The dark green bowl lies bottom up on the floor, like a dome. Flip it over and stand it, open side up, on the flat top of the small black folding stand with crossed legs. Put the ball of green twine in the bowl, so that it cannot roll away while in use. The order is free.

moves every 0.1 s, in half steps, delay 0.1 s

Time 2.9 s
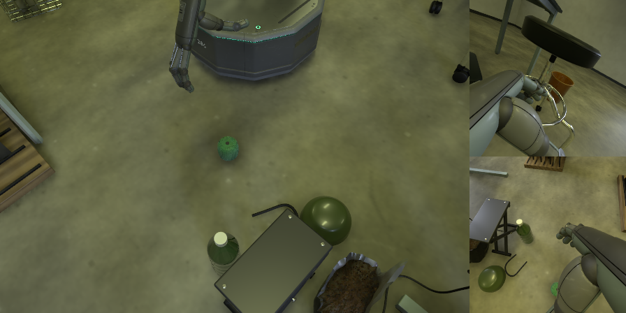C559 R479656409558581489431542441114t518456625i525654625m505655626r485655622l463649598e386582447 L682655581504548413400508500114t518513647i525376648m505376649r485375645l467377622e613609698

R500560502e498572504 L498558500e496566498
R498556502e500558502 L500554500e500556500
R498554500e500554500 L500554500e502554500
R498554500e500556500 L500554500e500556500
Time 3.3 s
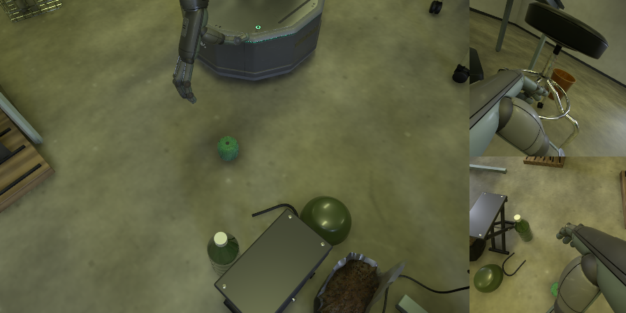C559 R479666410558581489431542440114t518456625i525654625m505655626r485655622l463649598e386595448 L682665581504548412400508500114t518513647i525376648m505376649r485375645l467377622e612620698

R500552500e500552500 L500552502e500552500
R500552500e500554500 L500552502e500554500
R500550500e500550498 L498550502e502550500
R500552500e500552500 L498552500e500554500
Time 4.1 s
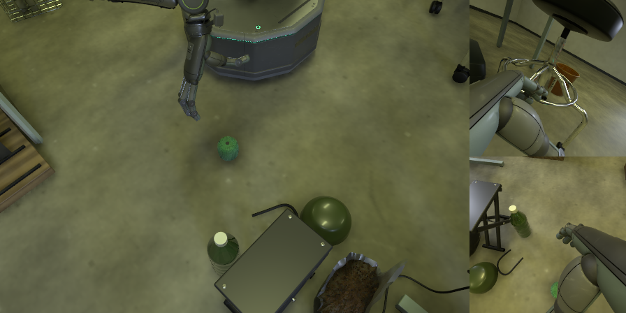C559 R480684410558581489431542441114t518456625i525654625m505655626r485655622l463649598e386612448 L682682581504548412400508500114t518513647i525376648m505376649r485375645l467377622e612637698

R498554500e500556500 L500554502e500556500
R498552500e500554500 L500552502e500554500
R500550500e500550500 L500550500e502550500
R500546500e502538496 L500544500e504544502
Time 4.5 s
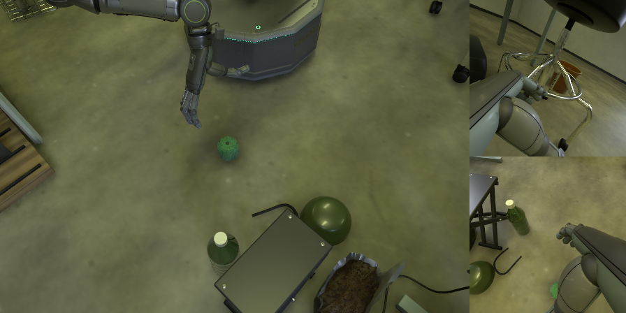C559 R479692410558581489431542441114t518456625i525654625m505655626r485655622l463649598e386621448 L682690581504548412400508500114t518513647i525376648m505376649r485375645l467377622e612646698

R500538500e504518492 L498536500e510532502
R500524502e504508492 L498524500e508520502
R500512502
hold
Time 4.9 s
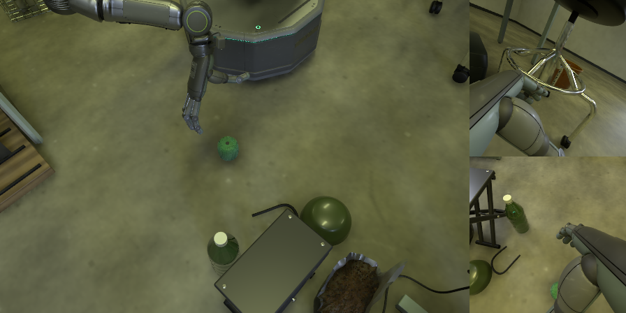C559 R479699409558581489431542441114t518456625i525654625m505655626r485655622l463649598e386626447 L682697581504548413400508500114t518513647i525376648m505376649r485375645l467377622e613652698

hold
hold
R502500496502502496500 L500500502
R508500492508506492500
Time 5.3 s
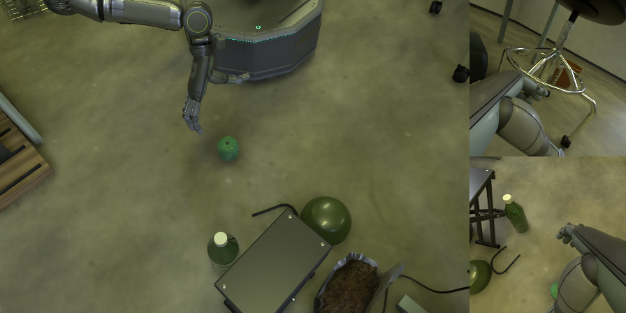C559 R480699410558581489431542441114t518456625i525654625m505655626r485655622l463649598e387626446 L682697581504548413400508500114t518513647i525376648m505376649r485375645l467377622e613653698

R514502488514512484500
R520504484520518478500
R524508480522522472500
R526510478524524468500
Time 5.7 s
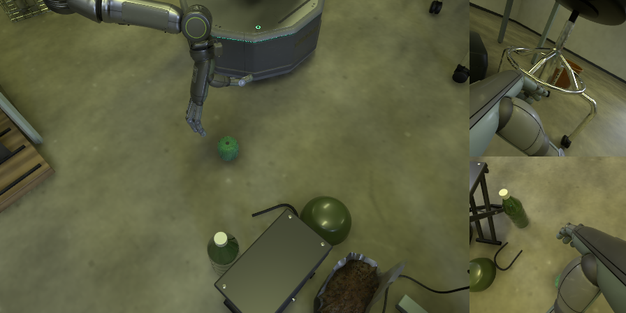C559 R482700408565576491431552449114t518456625i525654625m505655626r485655622l463649598e387625446 L682698581504548412400508500114t518513647i525376648m505376649r485375645l467377622e613653698

R526512478526526466500
R526512480526526466500
R526514480524528466500
R526516482524528466500
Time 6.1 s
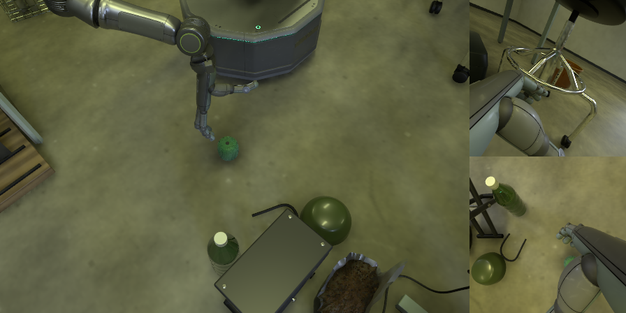C559 R487701404577564491437571468114t518456625i525654625m505655626r485655622l463649598e387626446 L682698581504548413400508500114t518513647i525376648m505376649r485375645l467377622e613653698

R524516484522528466500
R524518484524528466500
R524518484522528466500
R524518484524528464500
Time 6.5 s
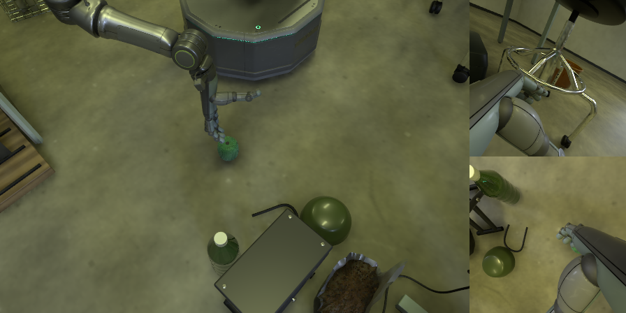C559 R492704401586549485449585488114t518456625i525654625m505655626r485655622l463649598e387634448 L682698581504548412400508500114t518513647i525376648m505376649r485375645l467377622e613653698

R524518486522528464500
R522518486522528466500
R524518486522528466500
R524518486524528466500
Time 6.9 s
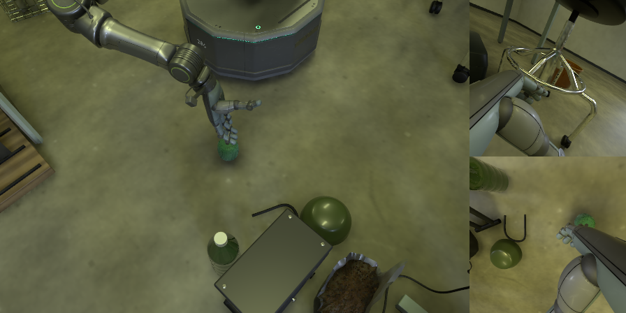C559 R496706398591534476467594507114t518456625i525654625m505655626r485655622l463649598e386643451 L682698581504548412400508500114t518513647i525376648m505376649r485375645l467377622e613653698

R524518486524526464500
R524520488524526464500
R524520488522528466500
R524520488522528466500
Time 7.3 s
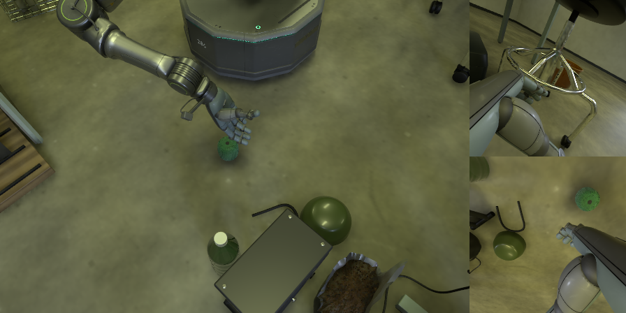C559 R500708395592521467486597521114t518456625i525654625m505655626r485655622l463649598e387654454 L682698581504548412400508500114t518513647i525376648m505376649r485375645l467377622e613653698

R524520488522528466500
R524520488524526464500
R526520488524526464500
R526518488522524466500
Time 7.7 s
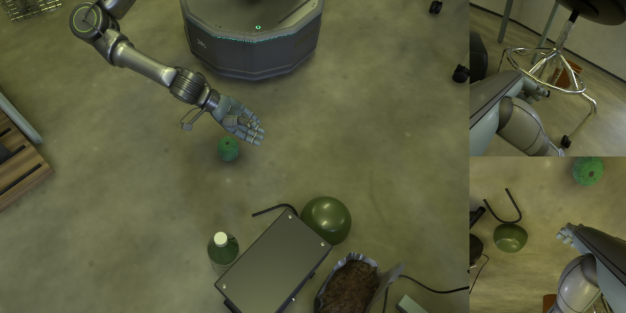C559 R504712392588507453512593536114t518456625i525654625m505655626r485655622l463649598e390666459 L682698581504548412400508500114t518513647i525376648m505376649r485375645l467377622e613653698

R518512492516518476500
hold
R502502500504504496500
hold
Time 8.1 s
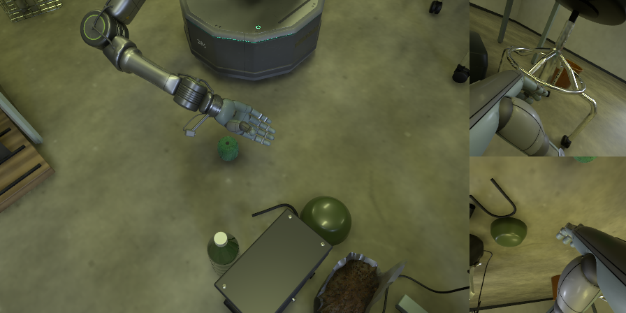C559 R507713391584500445528587542114t518456625i525654625m505655626r485655622l463649598e393675463 L682698581504548412400508500114t518513647i525376648m505376649r485375645l467377622e613653698

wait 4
R500496500
hold
hold
hold
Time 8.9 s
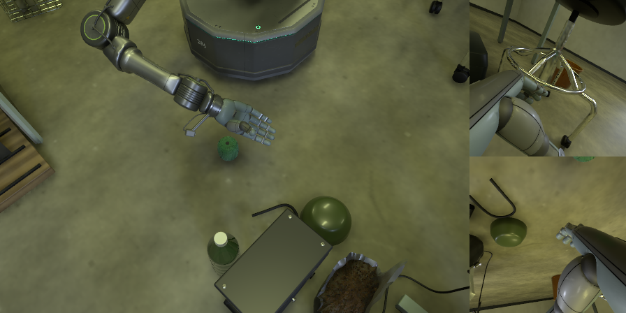C559 R507713391583500445528586542114t518456625i525654625m505655626r485655622l463649598e393675463 L682698581504548412400508500114t518513647i525376648m505376649r485375645l467377622e613653698

R508506498508508488500
R516512494516518478500
R524518490522524470500
R526518488524526466500
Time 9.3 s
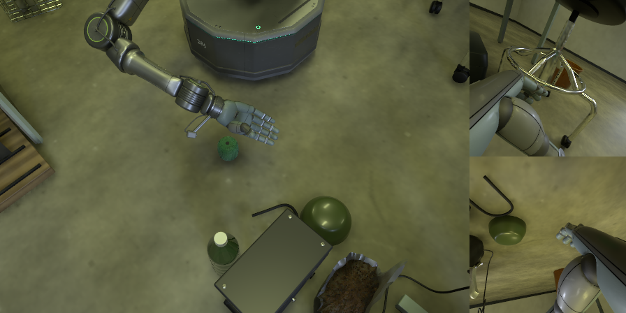C559 R509714390580497440536582545114t518456625i525654625m505655626r485655622l463649598e394677464 L682698581504548412400508500114t518513647i525376648m505376649r485375645l467377622e613653698

R528520486524526466500
R528520488526526464500
R528520488526526466500
R530520488526526466500
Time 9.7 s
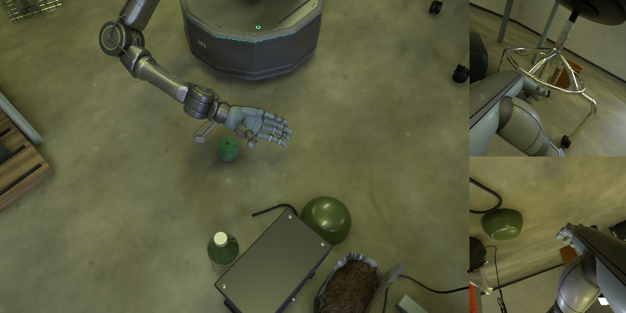C559 R513717387569492428558566548114t518456625i525654625m505655626r485655622l463649598e400688469 L682698581504548413400508500114t518513647i525376648m505376649r485375645l467377622e613653698

R530520486526526466500
R530520486526526466500
R530520486528524466500
R530520486528524466500
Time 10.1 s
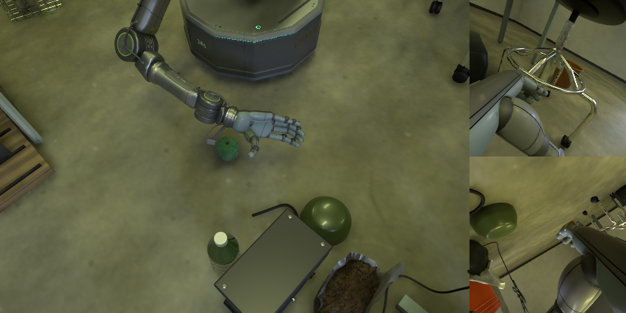C559 R517721384556491418576546546114t518456625i525654625m505655626r485655622l463649598e408698474 L682698581504548412400508500114t518513647i525376648m505376649r485375645l467377622e613653698

R532520486528524466500
R532520484528526466500
R532520484528526468500
R532520484528524468500
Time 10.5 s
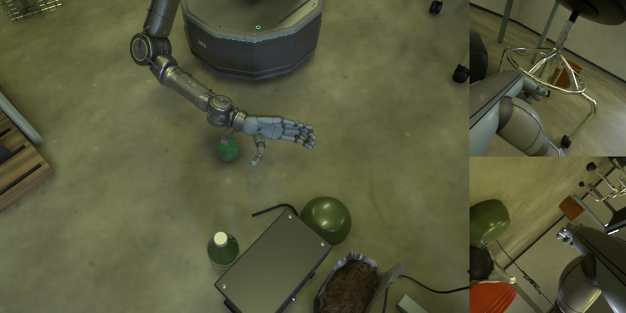C559 R522724381542495409589522540114t518456625i525654625m505655626r485655622l463649598e417706478 L682698581504548412400508500114t518513647i525376648m505376649r485375645l467377622e613653698

R532522484530524468500
R534522482530524468500
R534522482530524468500
R534522482530524468500
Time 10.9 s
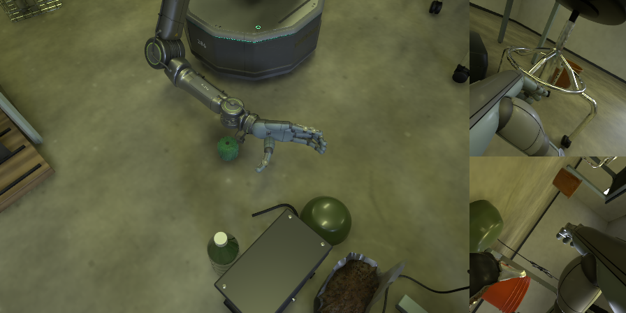C559 R527729378529505404596500529114t518456625i525654625m505655626r485655622l463649598e427712481 L682698581504548412400508500114t518513647i525376648m505376649r485375645l467377622e613653698

R534522480532524468500
R532524480532522470500
R528520482528520474500
R522518486522516480500
